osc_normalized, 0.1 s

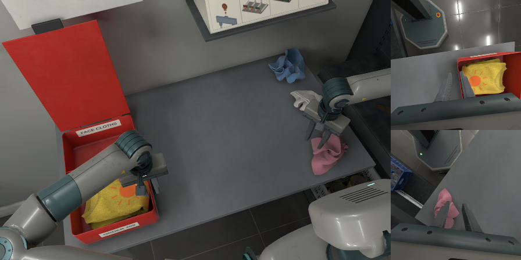R 455 -245 141, 0 0 -100, 86 50 0, 39. L 433 333 195, 0 0 -100, 0 100 0, 24. Base. Camera 1 270 1126, 54 -12 -83, -30 -95 -6

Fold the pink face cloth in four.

[-0.009, -0.002, 0.004, 0.000, -0.004, 0.000, 0.39, -0.010, -0.002, 0.005, 0.000, -0.004, 0.000, 0.62, 0.000, 0.000, 0.000]
